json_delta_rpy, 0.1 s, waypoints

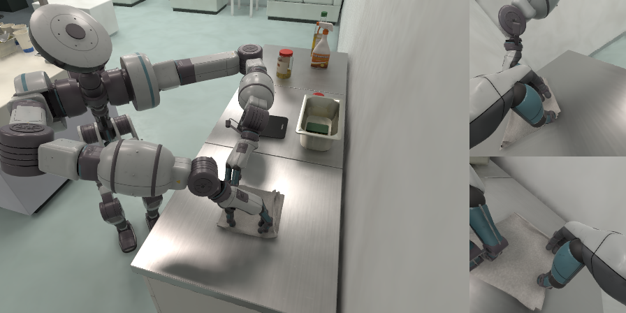R 831 297 26, 0 2 -100, 57 82 2, 70, tips 21 13 153, 30 103 155, 6 103 155. L 669 336 29, 19 -21 -96, -66 70 -28, 36, tips 21 -31 153, 30 -86 154, 6 -87 154. Camera 1319 -7 805, -67 36 -66, 47 88 0

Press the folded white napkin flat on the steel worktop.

{"right": {"position": {"x": 0.4, "y": -0.1, "z": -0.5}, "rotation": {"roll": 0.0, "pitch": 0.1, "yaw": 0.1}, "thumb": {"thumb_x": 0.1, "thumb_y": -0.3, "thumb_z": 0.0}, "index": {"index_x": 0.0, "index_y": 0.4, "index_z": 0.0}, "middle": {"middle_x": 0.0, "middle_y": 0.2, "middle_z": 0.0}}, "left": {"position": {"x": 1.6, "y": -4.0, "z": -1.5}, "rotation": {"roll": -0.3, "pitch": -0.1, "yaw": 0.1}, "grip": 0.31, "thumb": {"thumb_x": 0.3, "thumb_y": 1.4, "thumb_z": 0.0}, "index": {"index_x": 0.0, "index_y": -0.4, "index_z": 0.0}, "middle": {"middle_x": -0.1, "middle_y": -0.5, "middle_z": 0.6}}}
